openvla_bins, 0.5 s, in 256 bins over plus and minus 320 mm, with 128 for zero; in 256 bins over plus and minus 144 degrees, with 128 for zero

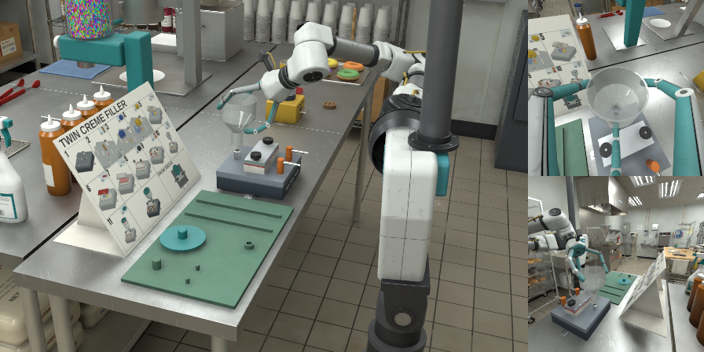R -72 -175 1657, -63 31 71, 77 14 62, 102, tips 0 -56 199, 50 30 200, -49 29 200. Base. Camera 808, 2 -89 -46

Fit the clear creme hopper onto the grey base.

128 129 128 128 128 128 127 128 128 128 128 128 128 128 128 128 128 128 128
